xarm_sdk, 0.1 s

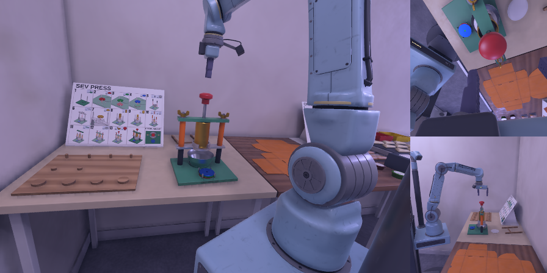R 484 -29 362, 2 1 -100, 81 -59 1, 72. Base. Camera -34 405 351, 72 -62 -30, -62 -77 10
arm.set_servo_cartesian([484.3, -28.6, 362.4, 179.7, -1.1, 54.1])
arm.set_gripper_position(850)
base.move(0.0, 0.0, 0.0)

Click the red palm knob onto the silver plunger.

finish()
